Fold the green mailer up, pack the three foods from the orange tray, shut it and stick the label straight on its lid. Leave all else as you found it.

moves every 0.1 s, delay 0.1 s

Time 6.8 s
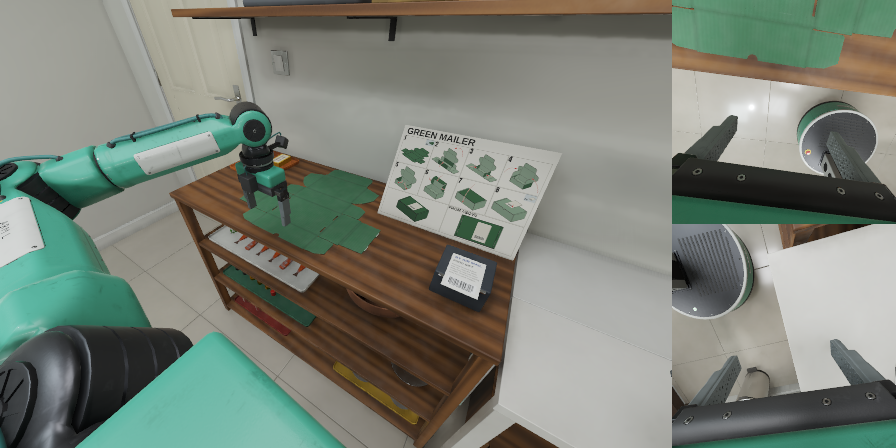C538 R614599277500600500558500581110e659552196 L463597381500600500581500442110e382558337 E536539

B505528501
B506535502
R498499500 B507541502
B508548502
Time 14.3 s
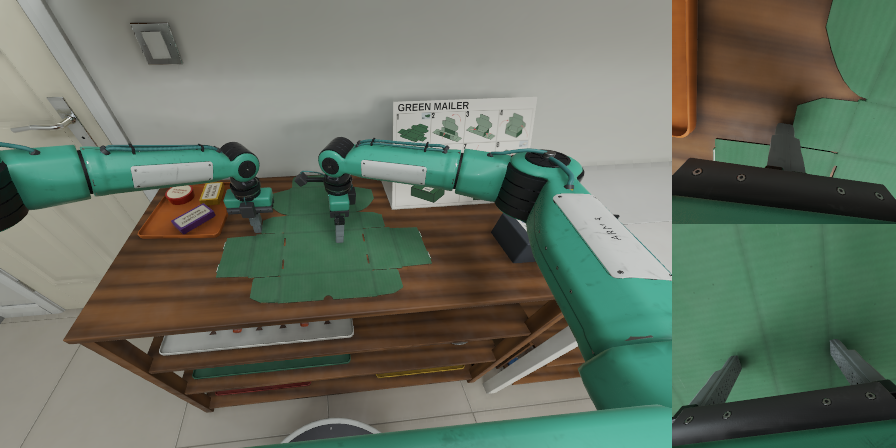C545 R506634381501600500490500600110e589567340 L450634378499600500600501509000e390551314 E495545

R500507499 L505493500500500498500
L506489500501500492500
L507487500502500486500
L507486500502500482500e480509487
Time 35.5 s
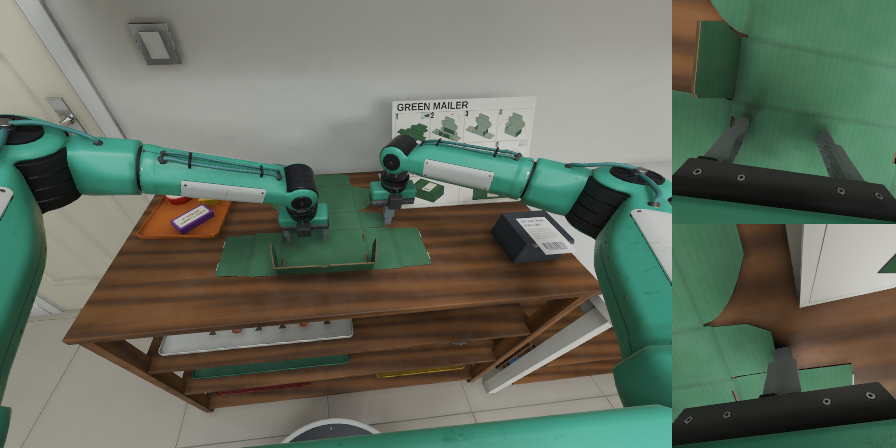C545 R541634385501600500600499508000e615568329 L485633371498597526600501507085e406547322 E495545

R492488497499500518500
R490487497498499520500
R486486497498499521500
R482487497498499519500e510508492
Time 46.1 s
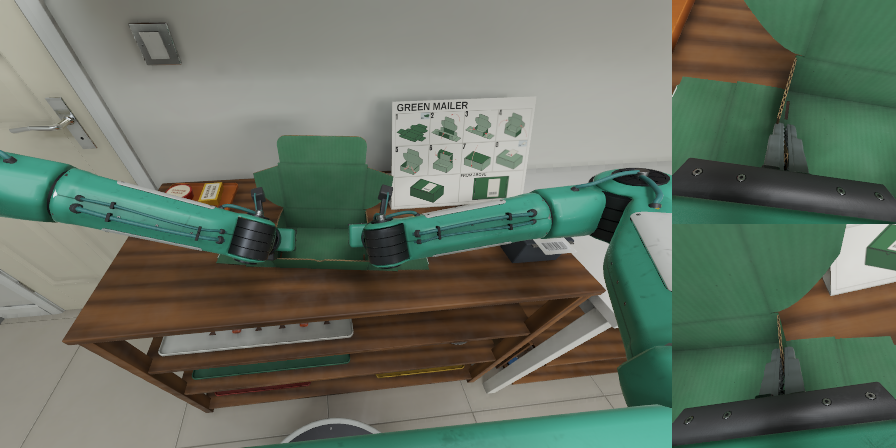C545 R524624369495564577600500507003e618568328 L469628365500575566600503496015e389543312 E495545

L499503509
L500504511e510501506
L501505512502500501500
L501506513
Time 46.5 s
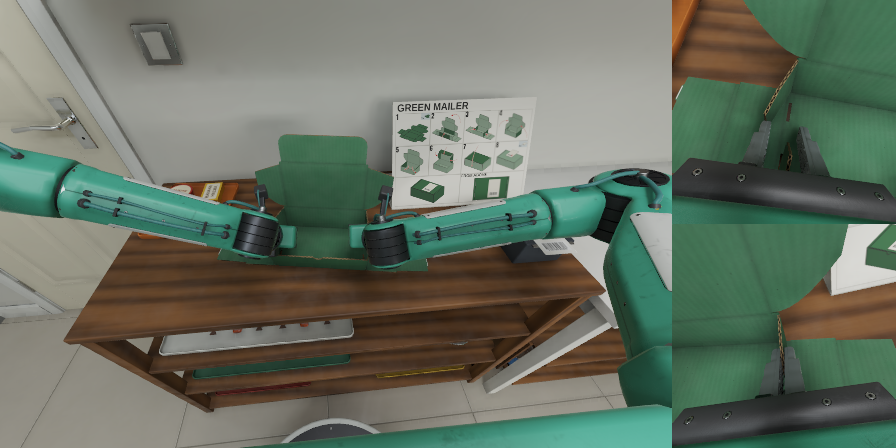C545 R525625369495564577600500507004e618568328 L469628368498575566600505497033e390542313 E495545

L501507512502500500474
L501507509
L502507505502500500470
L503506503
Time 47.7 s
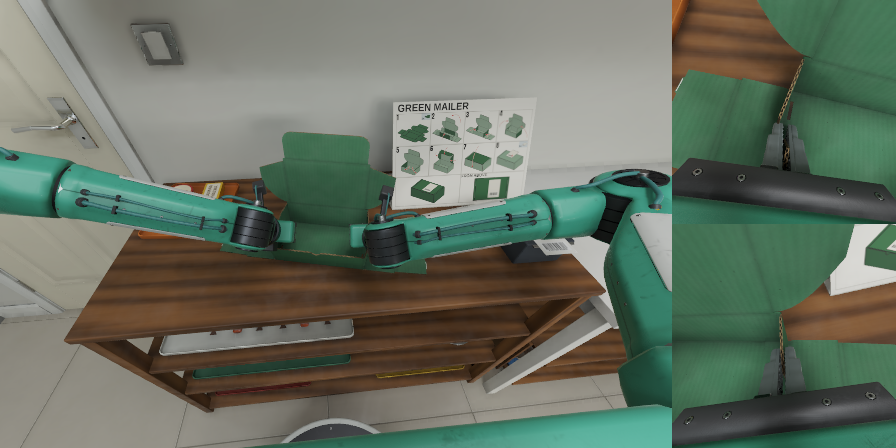C545 R525625369496564577600500506005e619568328 L469628371504576565600501493004e389543312 E495545

R496501497500497500507
hold
hold
L502502498502496503500
L500499494502497500500
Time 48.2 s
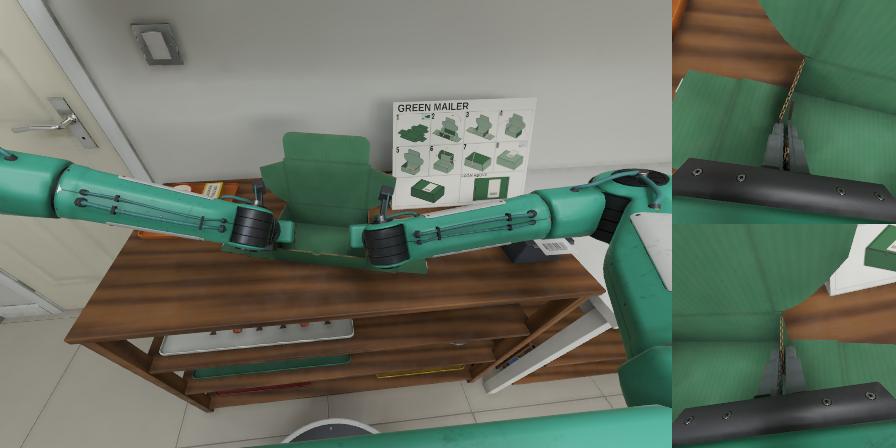C545 R525625369496564577600499506006e619568328 L469628371504576565600500493003e388543312 E495545

L501497488503495500500
L502496484505492501500e508503506
L503496481506491501500e511503508
L503496482506491501500
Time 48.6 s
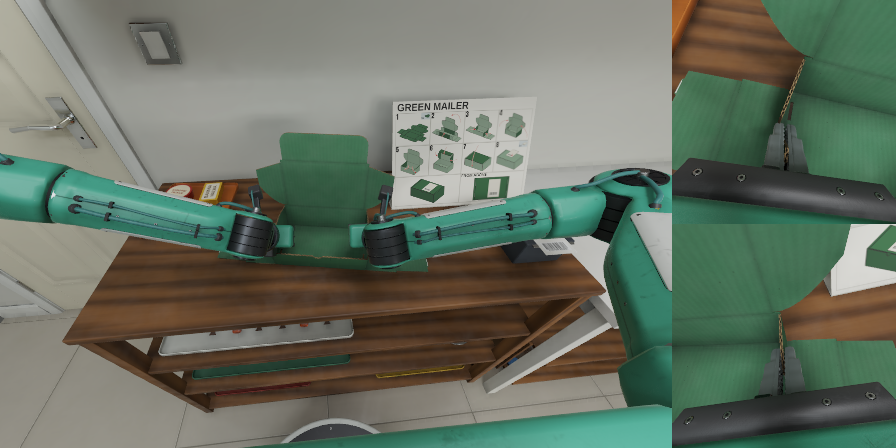C545 R525624369495563577600500507004e619568328 L468627365500574568600500501002e389543312 E495545

R498502498499499501507 L503497483505491501500
L502498485504493501518
L501499488499498503500
L500500491494503506534
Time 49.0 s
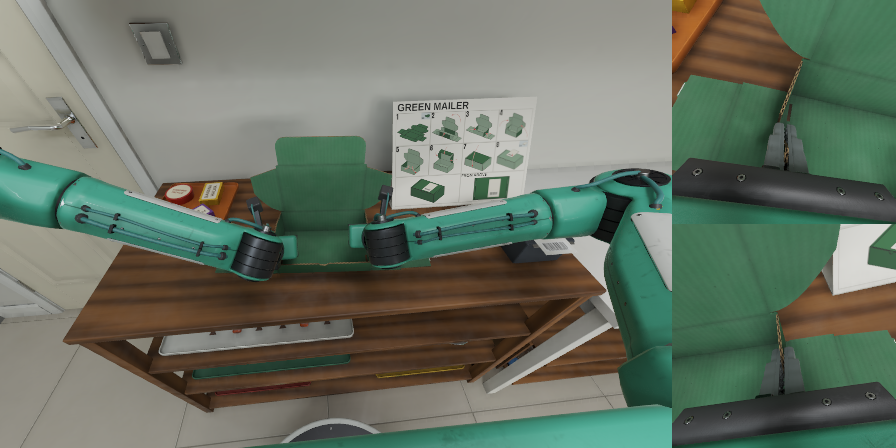C545 R524624369494564576600500508003e619568328 L469627358493570571599500510017e391545314 E495545

R499501499 L500500494494504505500
hold
L499500499
hold
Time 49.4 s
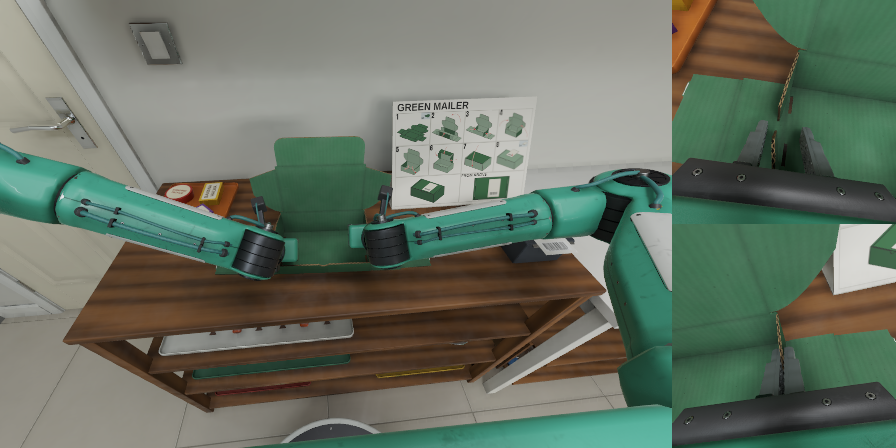C545 R524624368494564577600500508003e618568328 L469627356492574567600506506040e392543314 E495545

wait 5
L500499498
hold
L499499499
hold
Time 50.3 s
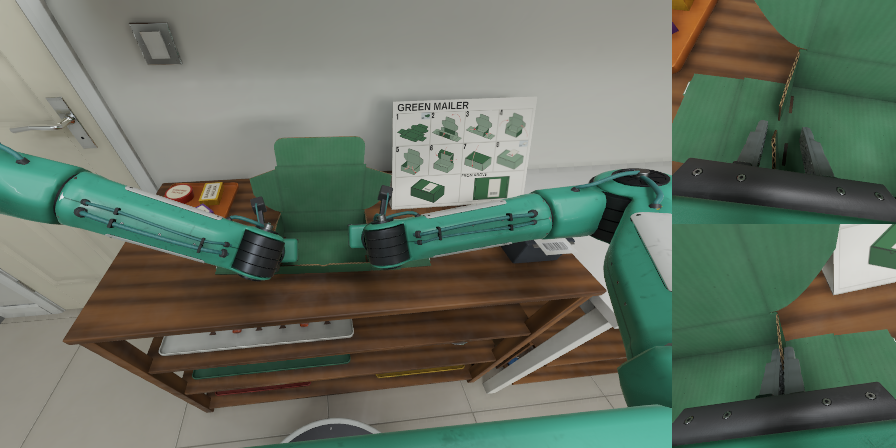C545 R524624368494564577600500508003e618568328 L469627356491574567600506506040e392543314 E495545

L500499500500500500497
L500499506e503497501
L500499511500501500496
L499502509
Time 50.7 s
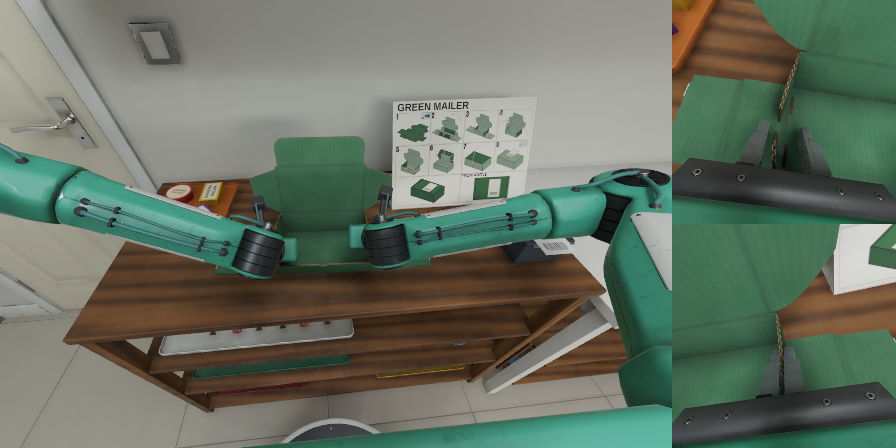C545 R524624368494564576600500508003e618568328 L469627358491574567600506506036e392542314 E495545

L499504504
L500504505
L500503509
L499504511
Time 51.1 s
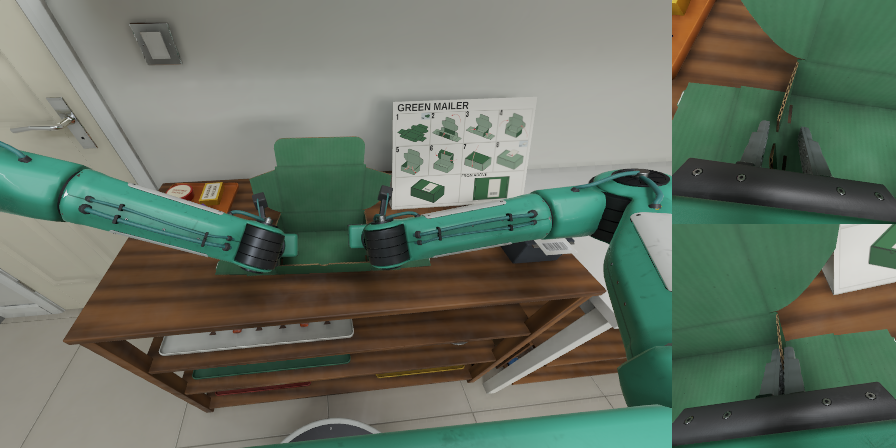C545 R524625369494564577600500508003e618568328 L469628361492574566600506505036e392543314 E495545

L499505510
L499506509
L500506508501500500471e504503503
L500505506
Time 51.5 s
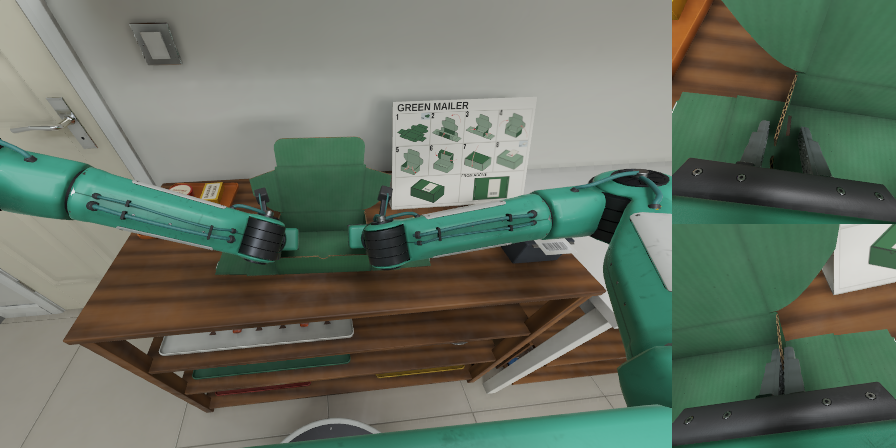C545 R524625369494564577600500508003e618568328 L468629366492575566600506505036e393543315 E495545

L501503502502500500465
hold
hold
hold
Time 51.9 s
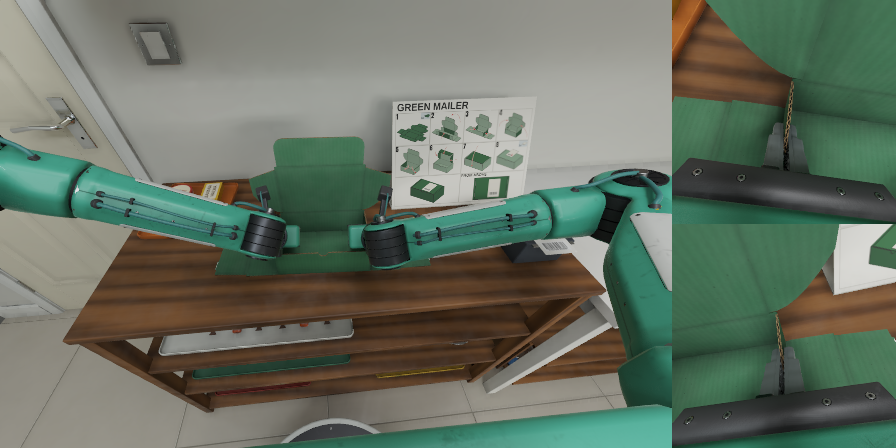C545 R524624369494564577600501508003e618568328 L469629367494575566600504505003e392544315 E495545

hold
hold
hold
hold
R500499499500500500523
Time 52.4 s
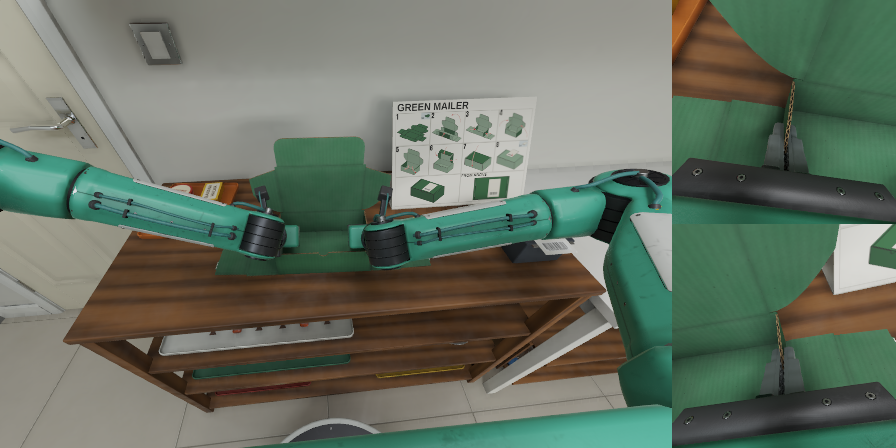C545 R524624369494564577600501508003e618568328 L469629367494575566600503505003e392544315 E495545

R500496498498500500500
R500489492492500499500e500485501
R500482486486500499500
R500479483483501499500
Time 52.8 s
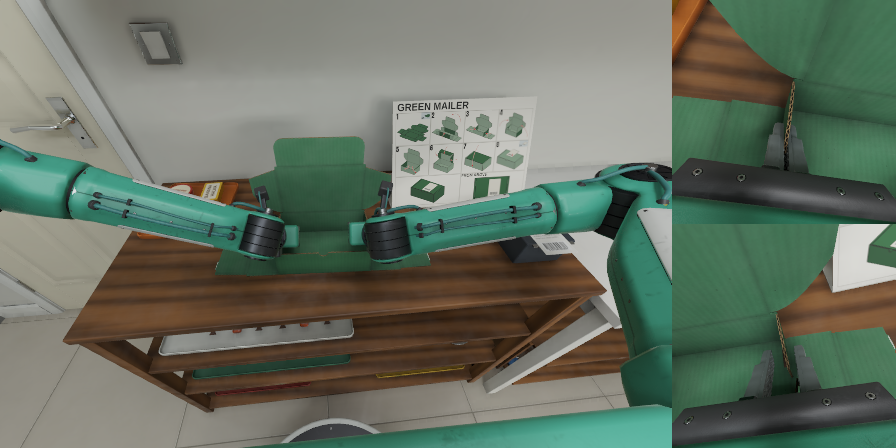C545 R524620366494572569600500508026e619563328 L469629367494575566600503505003e392544314 E495545

R504482484482501499492
R515488489482500499500
R527495495482500499487
R535502500482500499500
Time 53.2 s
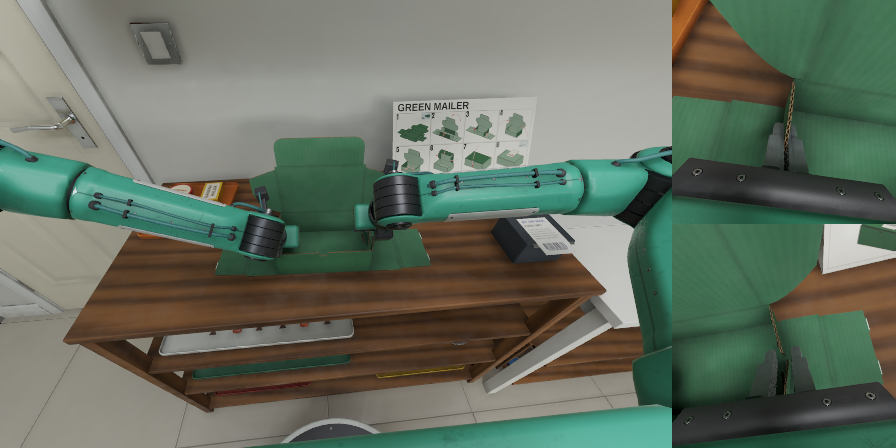C545 R531615361496587548600500507009e625558324 L469629367494575566600503505003e392544315 E495545

R539506502482500499500e526496480
R543510503482500499500
R544514502483501499492
R544520502483501499500
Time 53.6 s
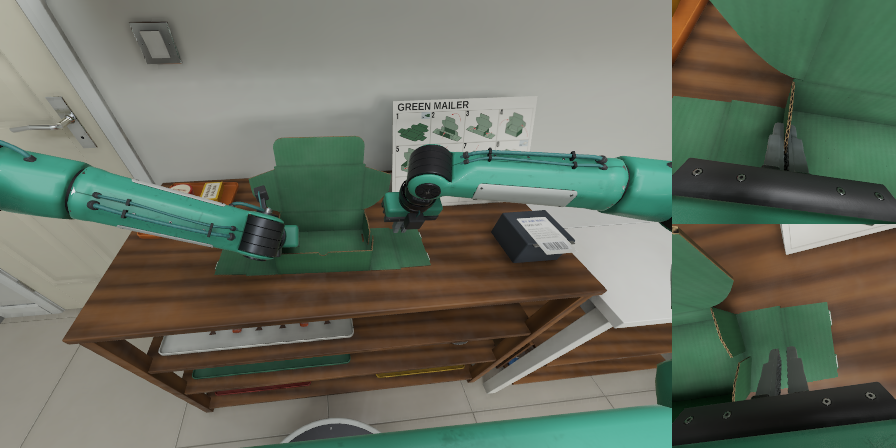C545 R548619363498597524600500507000e636557315 L469628367494575566600503505003e392544314 E495545

R543524502483500499500
R539527502485500499500
R533529501488500499500e507508493
R518522500494500499500
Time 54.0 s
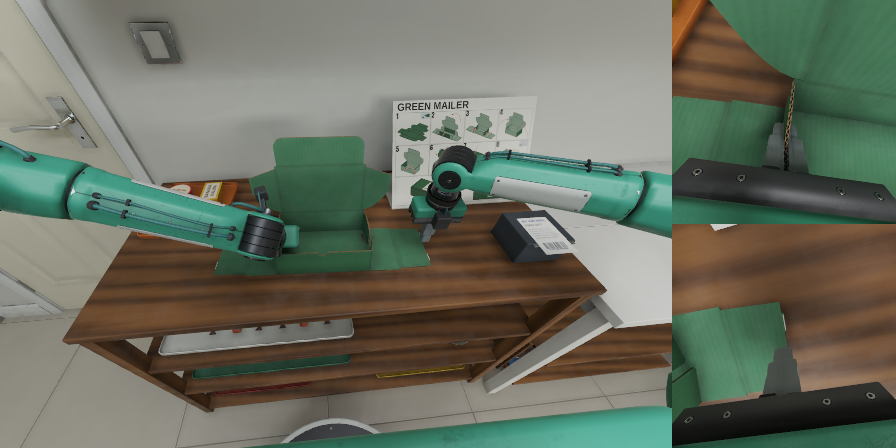C545 R565631364499600502600501507000e641562310 L469628367494574567600503505003e392544314 E495545

R506512500498500499500
R500506500
R499505500
R499503499
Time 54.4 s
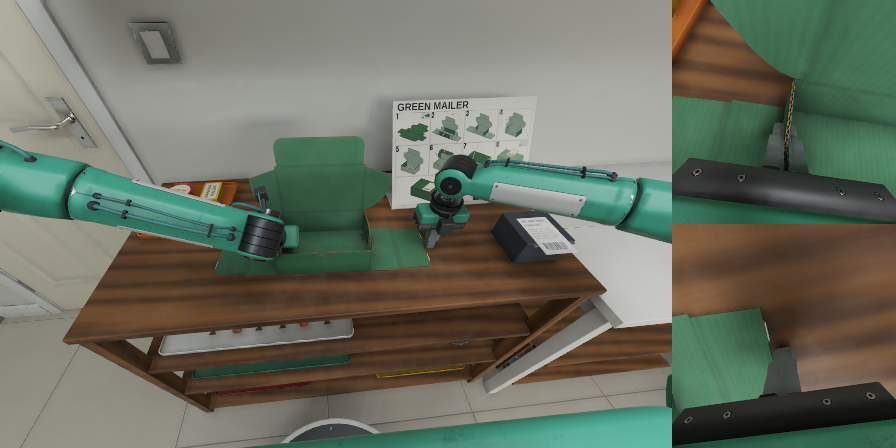C545 R566635364500600500600500507000e641563310 L469628367494574567600503505003e392544314 E495545

R499503499
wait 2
R494503498
R489503497
R489503497
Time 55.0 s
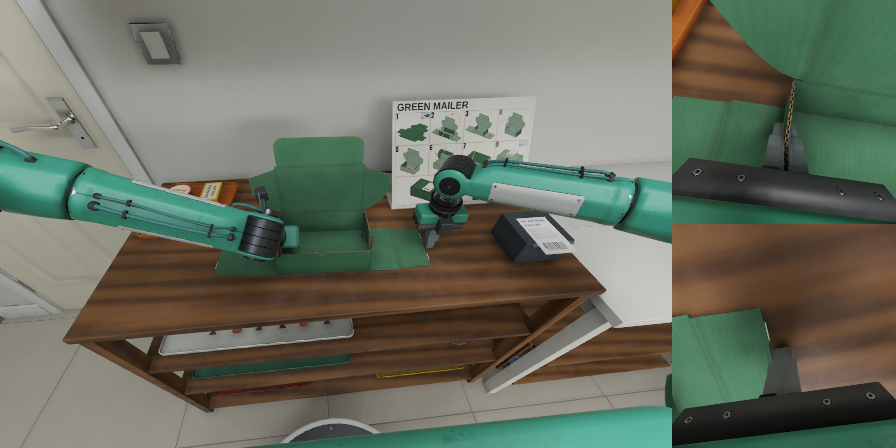C545 R565635364500600500600500506000e640563311 L469628367494574567600503505003e391544315 E495545

R492502498
R494498498
R494494498500500502500
R493489498500500508500
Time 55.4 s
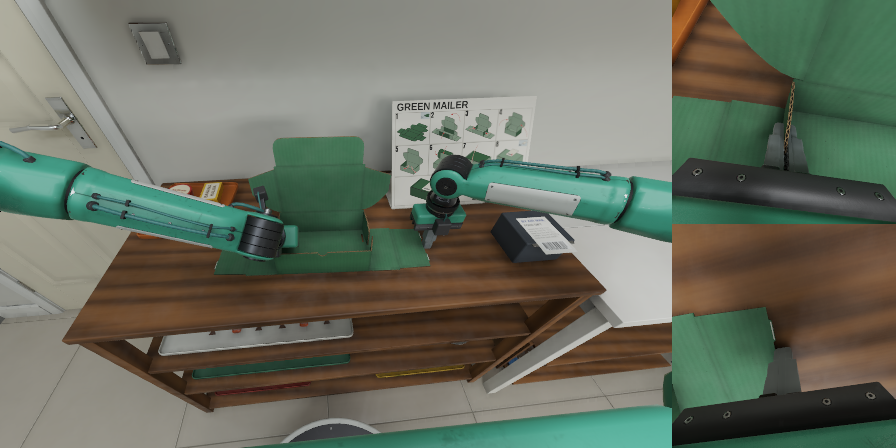C545 R564635364501600500600499507000e640563311 L469628367494574567600503505003e391544314 E495545

R493486499500500514500
R492484498499500518500
R489483498499499520500
R486484498499499520500
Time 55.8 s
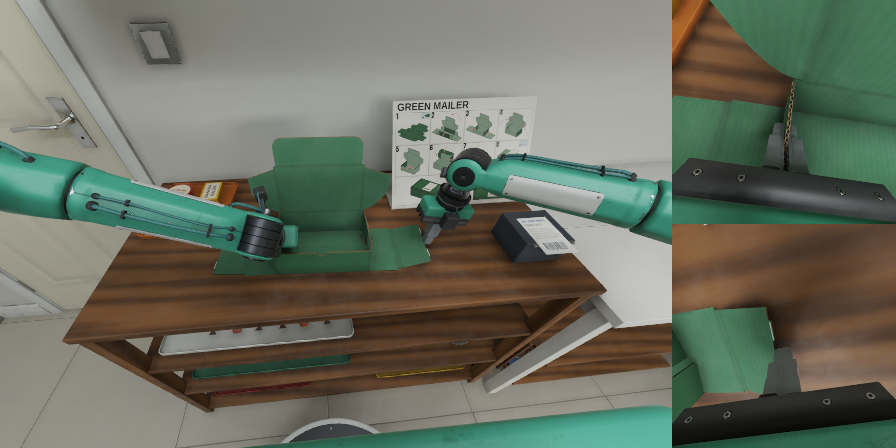C545 R563628363478598498597522506000e646564304 L468628367494574567600503505003e391544314 E495545

R482484498500500519500
R476486498500500515500e501503498
R472490498500500510500e495502506
R471494498e490500513
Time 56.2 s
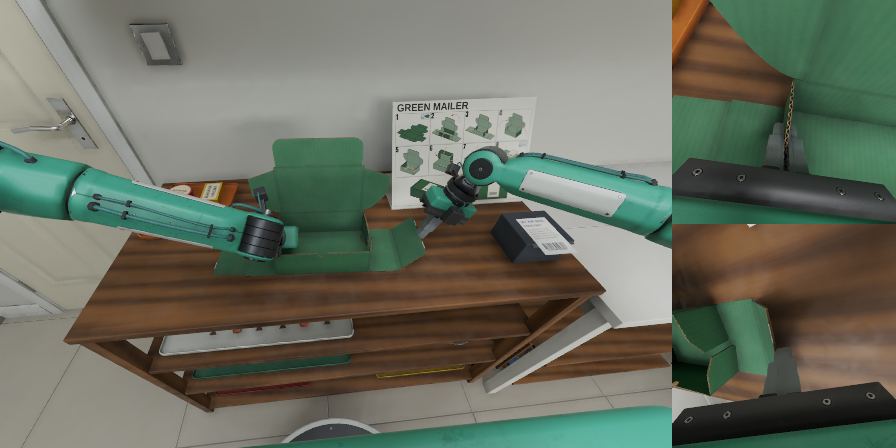C545 R555624363458591498591542506000e647566302 L469630367494574566600503505003e392544315 E495545

R473500497500500499500
R481510498500500492500
R490521499501500485510
R501527500501500482500
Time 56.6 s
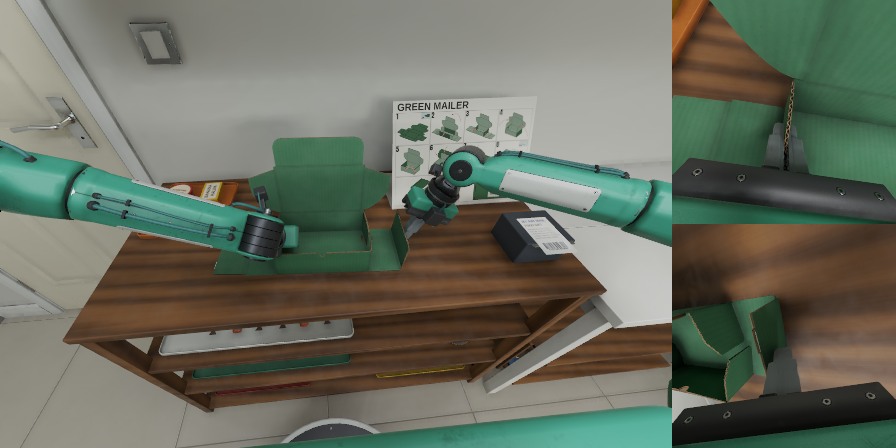C545 R547627362468595498594532506004e641565310 L469629367494574567600503505003e392544314 E495545

R508526500501500481534
R513516500501500484500
R515507500501500487533e492492508
R517503500500500488500
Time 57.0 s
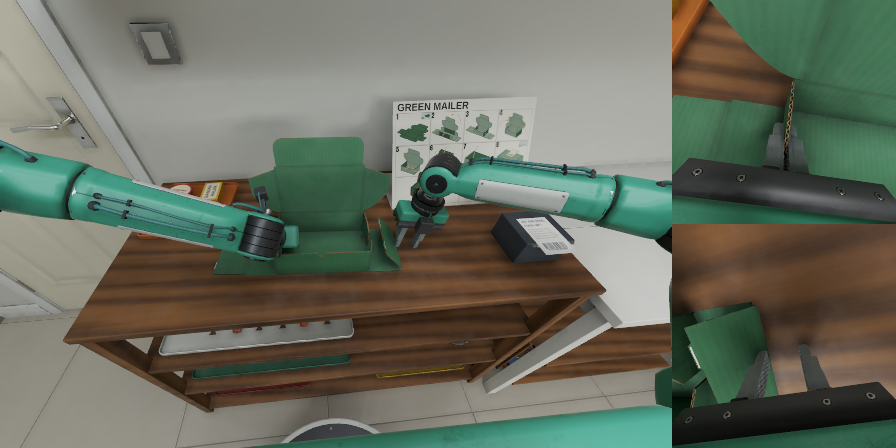C545 R552633363489599500599511506058e637563315 L469629367494574567600503505003e392544315 E495545

R514501500500500489500
R510502500500500492500
hold
L500503499
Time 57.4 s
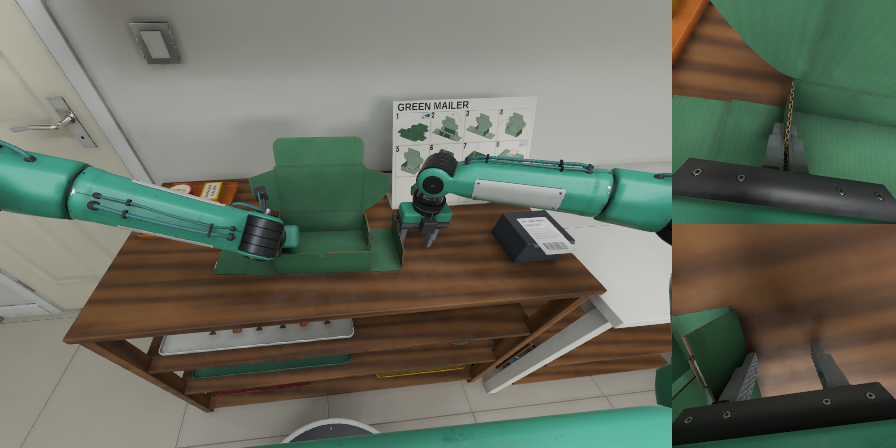C545 R556633363500600500600500507064e635561316 L469628367494574567600503505003e392544314 E495545

hold
hold
hold
R496504497500501500500
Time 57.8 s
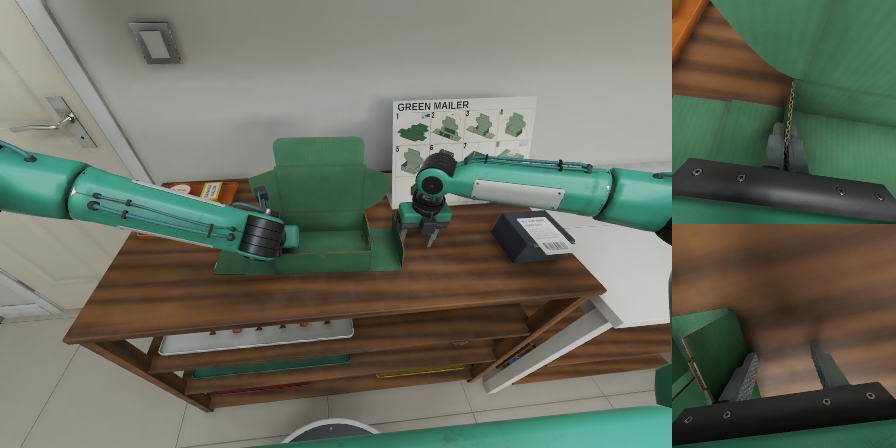C545 R556633363500600500600500507064e635561316 L469628367494574567600503505003e392544314 E495545

R493507496
R494507496
R495505497
R495500497
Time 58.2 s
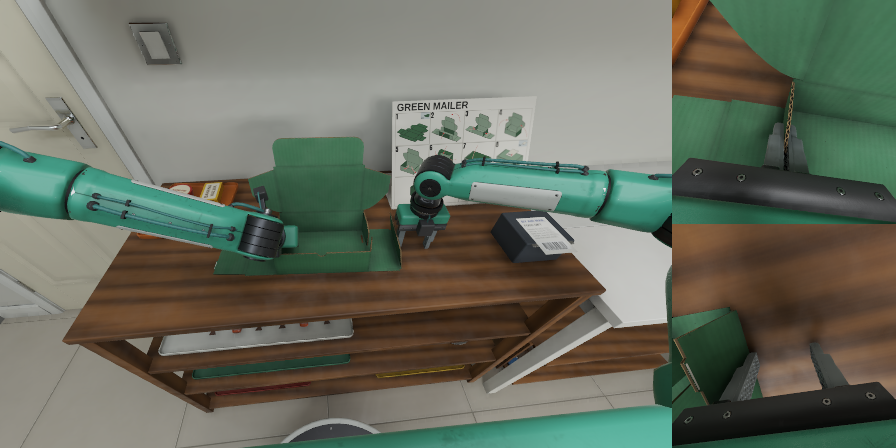C545 R555634363500600501600500505063e635562316 L468629367494574567600503505003e391544314 E495545

R495493497
R492482497500500503500
R488474498501499506500
R482471501506499508500
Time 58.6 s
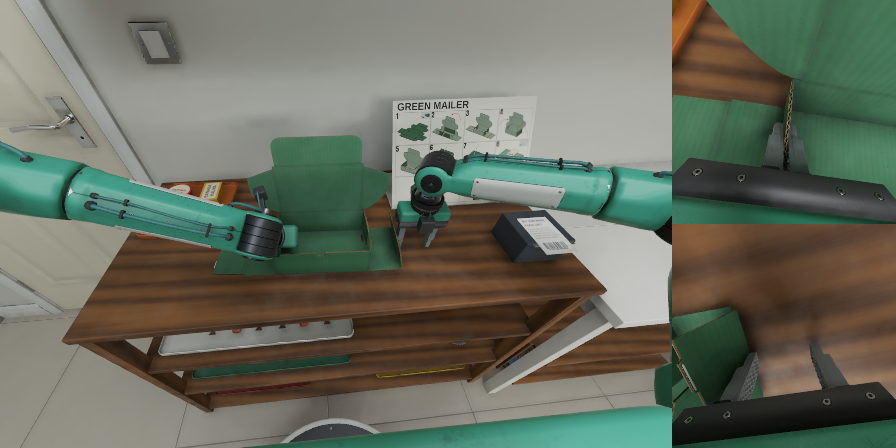C545 R554629362498600501600502505062e635560315 L468628367495575566600503504004e391543314 E495545

R476473504513500508500
R473478504517501506500
R472482503519501503500e496492504 L503504500502501502500
R474489501519501502500
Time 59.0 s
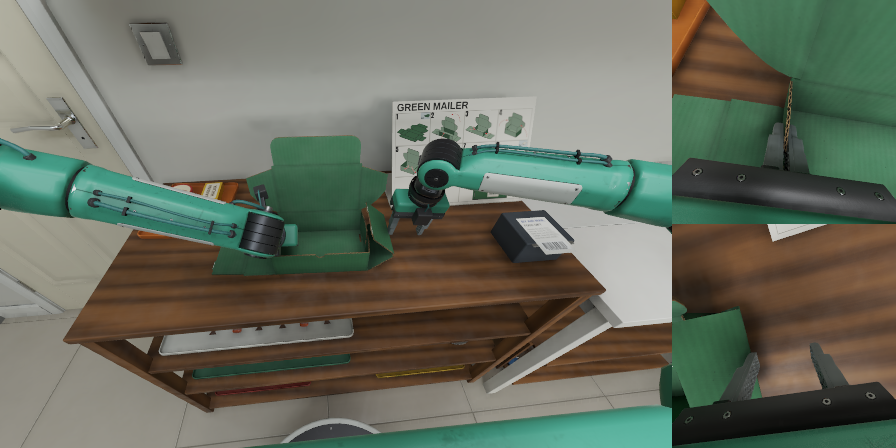C545 R545619364491597523600508506063e636557316 L468628368492575565600505507003e392543315 E495545

R477492500519502502500
R486491500517502502500
R492486500516502503500
R482486499514501505500
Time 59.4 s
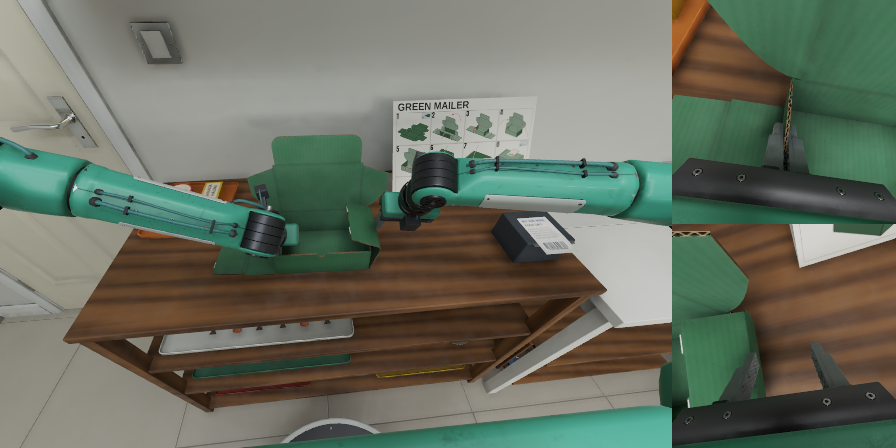C545 R539613363488588547599511505064e636556315 L469628367493575565600504506003e393543315 E495545

R468492497510501506500
R466503497505501509500e482508515
R471510498502500510492
R475513498501500505500
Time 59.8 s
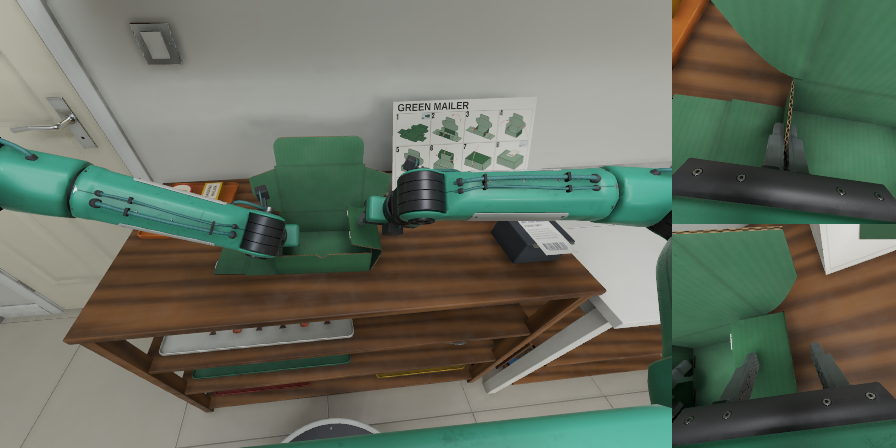C545 R526615362479581555597522505060e630561320 L469629367494575566600504506003e393544315 E495545

R476514498500500498490
R484517499500500490500
R495520499501500484496e468497520
R501522499501500481500
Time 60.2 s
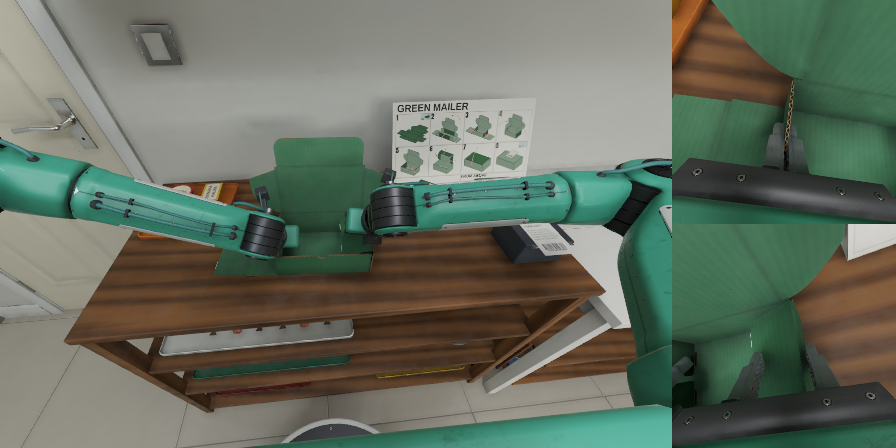C545 R519621362489582556599510505047e618562329 L469629367494575566600503506003e392544315 E495545

R502520501500500481503
R504515505500500482500
R506511508501500485475
R507506507501500495500
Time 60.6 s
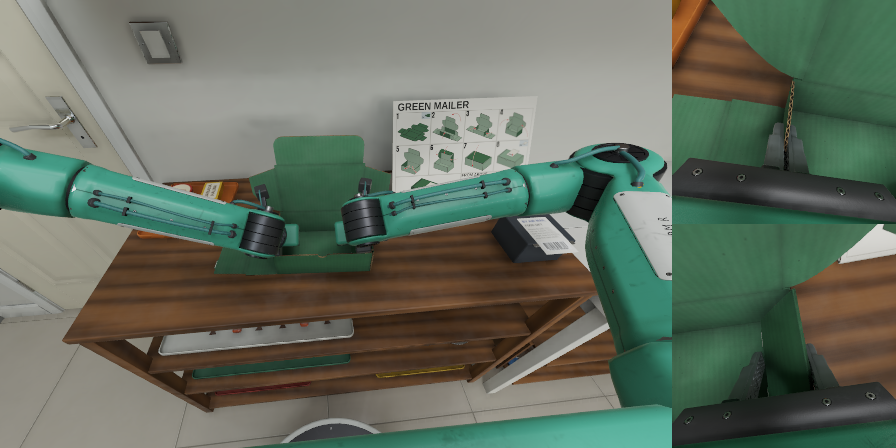C545 R522627364510582557599484505038e607560334 L469628367493575566600504506003e392543314 E495545

R504505503499500506490
R502505503499501510490
R503504503500501508490
R504502503501500501482
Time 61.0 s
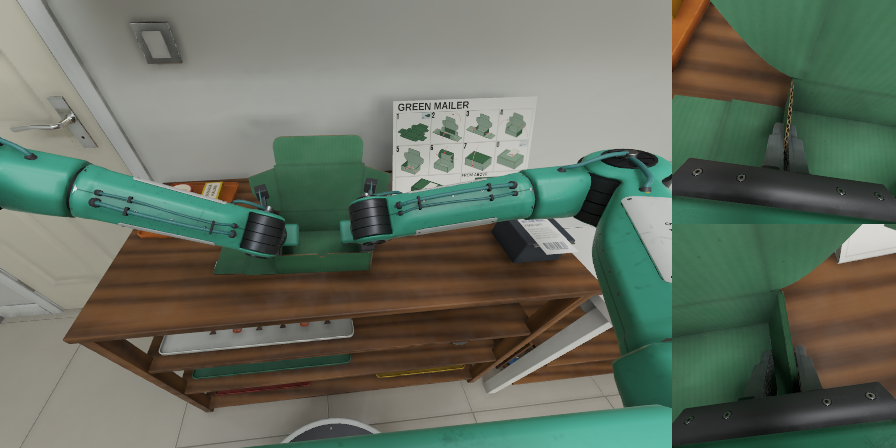C545 R523628365501583556600495506019e613563331 L469628367493575566600504506003e392543315 E495545

R504504503501500494500e493495504
R502508503501501492500
R501511503501502493500
R500512502500501495496
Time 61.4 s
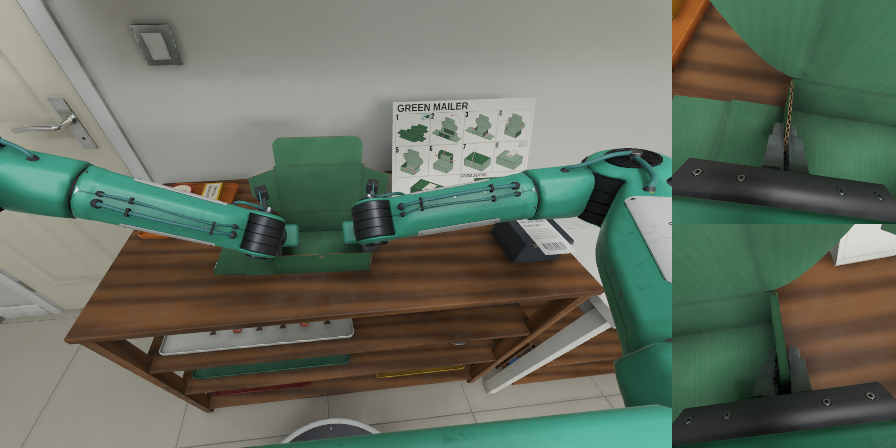C545 R524629366504582557599490507013e612562332 L468629368493575566600504507003e392544315 E495545

hold
hold
hold
hold
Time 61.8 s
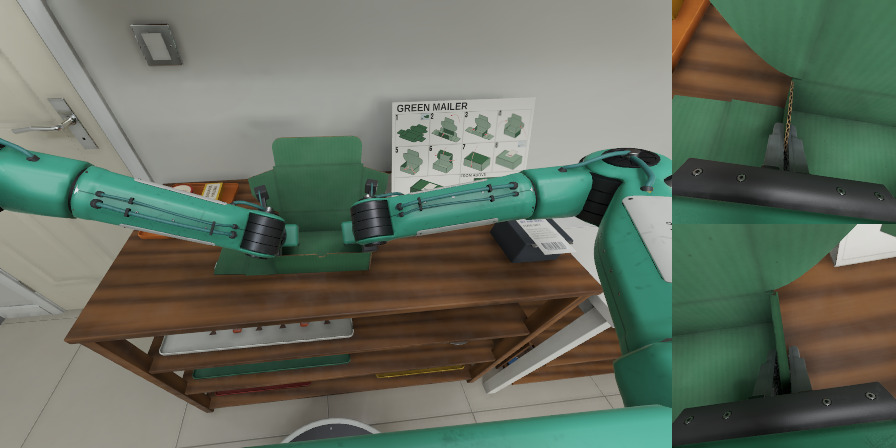C545 R523629366504582557599490507013e612562333 L468629368493575566600504507003e392544316 E495545

R500520503500502494510
R501527504500502492500
R500524505
R500520505502502496500
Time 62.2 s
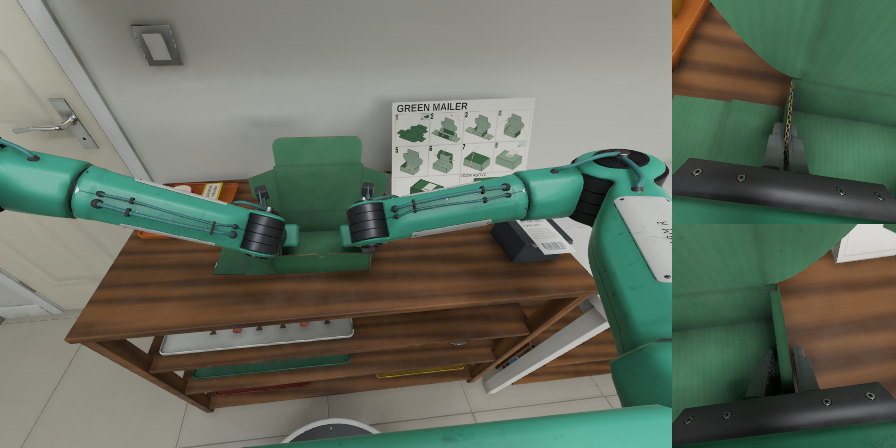C544 R524632366508583555599485508023e610563334 L468629369493575566600504507003e392544316 E495545

hold
R499518506504502497492
hold
hold
